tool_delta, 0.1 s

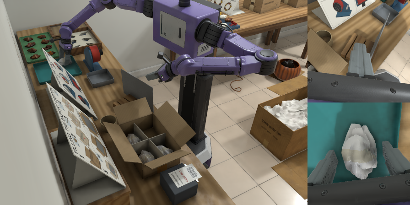R -604 973 1677, -22 96 -17, -59 1 81, 85. L -18 747 1128, -75 54 38, 45 0 89, 0. Base. Camera 1013, 0 62 78, 100 0 0

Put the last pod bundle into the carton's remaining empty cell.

R499500509500500500500 L500500500
